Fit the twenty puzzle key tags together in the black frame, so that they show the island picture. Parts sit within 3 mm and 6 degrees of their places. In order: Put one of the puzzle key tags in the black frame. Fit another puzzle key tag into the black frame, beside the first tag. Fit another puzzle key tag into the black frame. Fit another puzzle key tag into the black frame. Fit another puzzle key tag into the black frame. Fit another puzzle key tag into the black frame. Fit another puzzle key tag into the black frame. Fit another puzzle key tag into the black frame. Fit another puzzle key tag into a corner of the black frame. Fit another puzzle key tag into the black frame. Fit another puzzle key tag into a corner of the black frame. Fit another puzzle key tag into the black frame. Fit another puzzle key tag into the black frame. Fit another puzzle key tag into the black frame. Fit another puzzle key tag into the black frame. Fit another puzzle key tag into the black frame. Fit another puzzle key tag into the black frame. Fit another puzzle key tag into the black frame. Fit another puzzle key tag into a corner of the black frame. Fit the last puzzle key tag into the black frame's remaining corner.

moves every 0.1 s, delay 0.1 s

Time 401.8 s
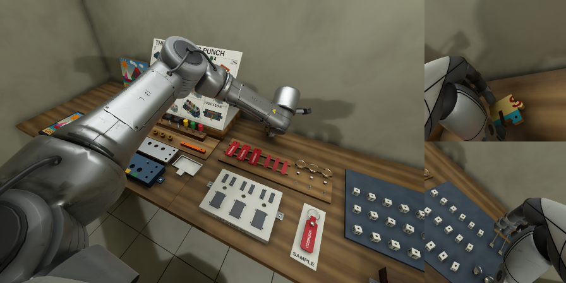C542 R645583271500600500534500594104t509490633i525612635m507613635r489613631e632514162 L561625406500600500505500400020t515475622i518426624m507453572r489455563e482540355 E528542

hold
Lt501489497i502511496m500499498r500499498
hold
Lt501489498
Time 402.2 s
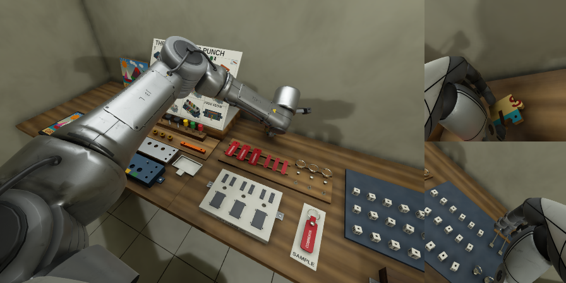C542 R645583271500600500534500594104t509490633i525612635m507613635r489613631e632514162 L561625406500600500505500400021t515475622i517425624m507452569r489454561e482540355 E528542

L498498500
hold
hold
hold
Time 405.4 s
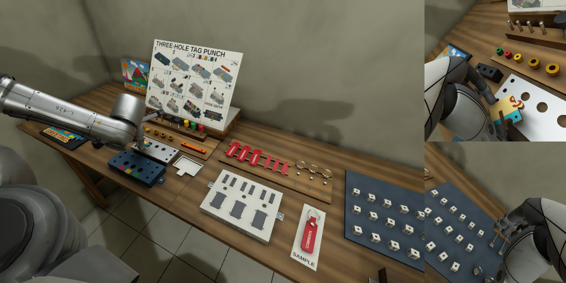C542 R645583271500600500534500594104t509490633i525612635m507613635r489613631e633515163 L431619380502600500563499423021t515475623i518426624m507451568r489453560e380525321 E528542

L444499514501489500500
L444499513501489500500
L444499513501488501500
L444499513501487501500
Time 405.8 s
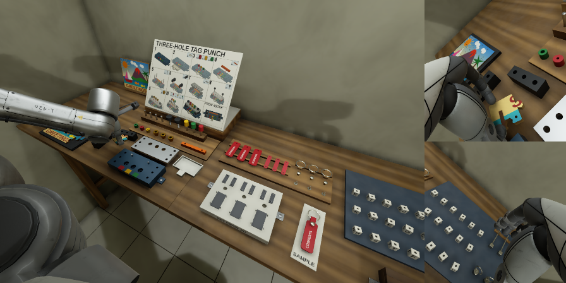C542 R645583271500600500534500594104t509490633i525612635m507613635r489613631e634515163 L407619386502600501575500434021t515475623i518426624m507451568r489453560e374525311 E528542

L444499514501484500500
L445499513501480500500
L446499512501474501500
L448499511501469501500
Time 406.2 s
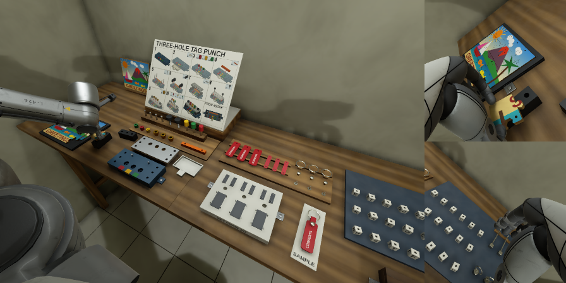C542 R645583271500600500534500594104t509490633i525612635m507613635r489613631e634515163 L387619392502600502587500451021t515475623i518426624m507451568r489453560e372525308 E528542

L456499509501464501500
L466499506501462501500
L477499504501461501500e521503531
L484499501501461502500e524503533
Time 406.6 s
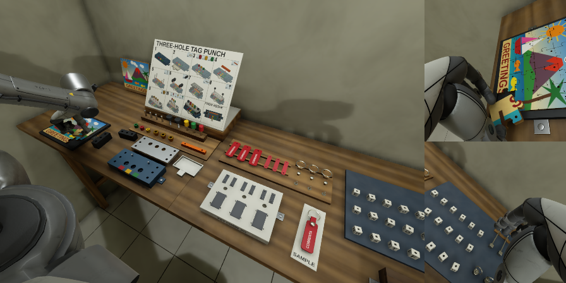C542 R645583271500600500534500594104t509490633i525612635m507613635r489613631e634515163 L368619396500600504600500498021t515475623i518425624m507451568r489453560e377526316 E528542

L490498501500462502500
L493500499500463502500
L494502499500465501500
L494503499500467501500
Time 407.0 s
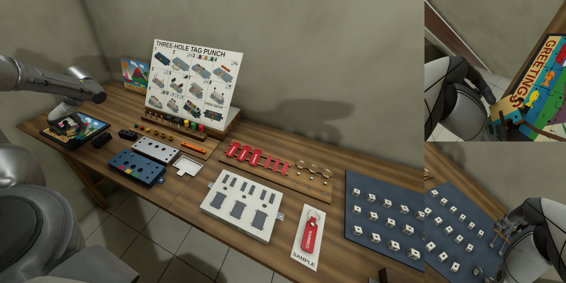C542 R645583271500600500534500594104t509490633i525612635m507613635r489613631e633515162 L361620396497600504583500556021t515475623i518426624m507451568r489453560e386528328 E528542

L494507499500469501500
L495510499500471501500
L497516499500478501500
L498519499499485501500
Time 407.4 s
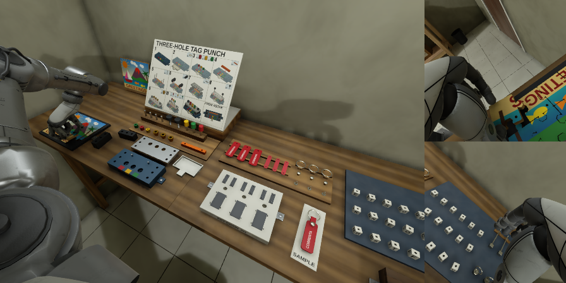C542 R645583271500600500534500594104t509490633i525612635m507613635r489613631e633515162 L359624396495600503551501586021t515475623i518425624m507451568r489453560e395536338 E528542

L498513498
L499504499500498500500
hold
hold
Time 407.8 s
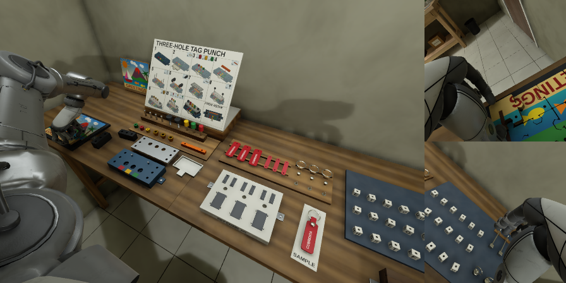C542 R645583271500600500534500594104t509490633i525612635m507613635r489613631e633515162 L358629396494600501543502590021t515475623i518426624m507451568r489453560e399543342 E528542

hold
hold
L501499499
L502499498
hold
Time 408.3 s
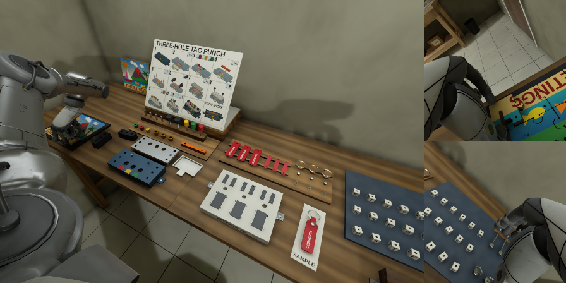C542 R645583271500600500534500594104t509490633i525612635m507613635r489613631e633515162 L358628396494600501543501590021t515475623i518426624m507451568r489453560e399543342 E528542

hold
L500498499
hold
hold
L500500498501499501500
